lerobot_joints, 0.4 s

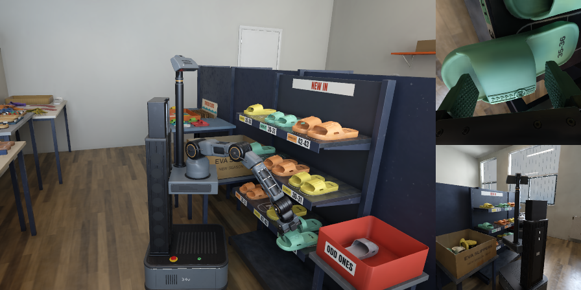R joints 44 73 61 33 40 2, 543 -374 563, 37 14 -92, 87 30 39, 92. Torso joints 327. Base. Camera 86 -1603 1375, 5 96 -27, 100 -5 3
{"j1.pos": 44.0, "j2.pos": 73.5, "j3.pos": 60.9, "j4.pos": 33.5, "j5.pos": 40.1, "j6.pos": 1.7, "grip.pos": 98, "t1.pos": 326.6, "forward.pos": 0.0, "left.pos": 0.0, "turn_left.pos": 0.0}

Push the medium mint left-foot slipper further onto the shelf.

{"j1.pos": 50.6, "j2.pos": 72.8, "j3.pos": 68.4, "j4.pos": 71.5, "j5.pos": 46.8, "j6.pos": -35.7, "grip.pos": 98, "t1.pos": 326.5, "forward.pos": 0.0, "left.pos": 0.0, "turn_left.pos": 0.0}
